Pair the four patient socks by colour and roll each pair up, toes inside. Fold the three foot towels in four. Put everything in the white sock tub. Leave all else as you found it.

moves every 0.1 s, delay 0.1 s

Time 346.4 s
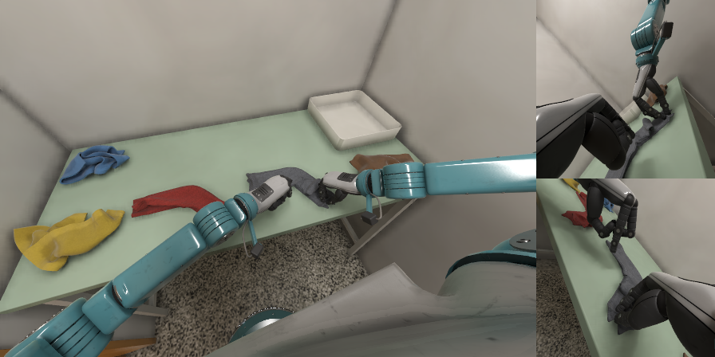C552 R542621322495600505431493572000t515540625i521553626m504554625e624541282 L513610318544579543443561445000t522456580i517453624m506456575e421597240 E478552

Rt500506499i500494498m500495500
Rt500504498i499497499m500498499
Rt501512496i498492497m501496498
Rt502520493i498488495m501494497
Rt503525490i498485493m501493496
hold
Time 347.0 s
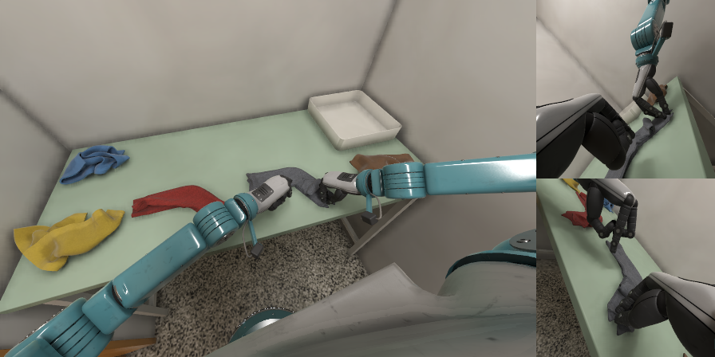C552 R542621322495600505431493572000t514540626i521551626m504551626e624541282 L513610318544579543443561445000t522456580i517453624m506456575e421597240 E478552

hold
Ri502484494
R500498501
R500494502498500498500 L501500501
R499489504496500496500 L502500502
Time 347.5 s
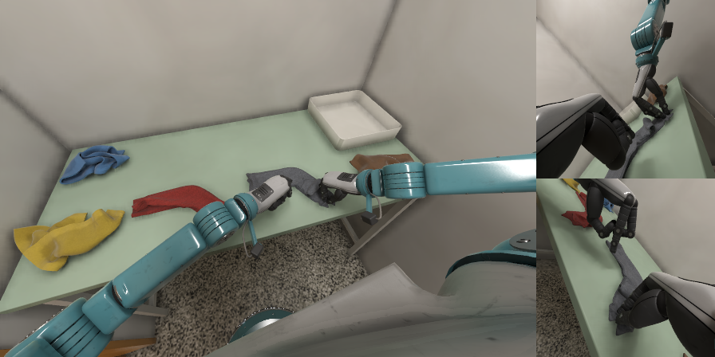C552 R542621322495600505431493572000t512539625i517551625m504551626e624541282 L513610318544579543443561445000t522456580i517453624m506456575e421597240 E478552

R497486505495500494500 L503501503
R496485507493500492500 L504502503
R494486508490500491500 L504501503
R492489509489500491500 L504501504
R489492510489499490500 L504501504
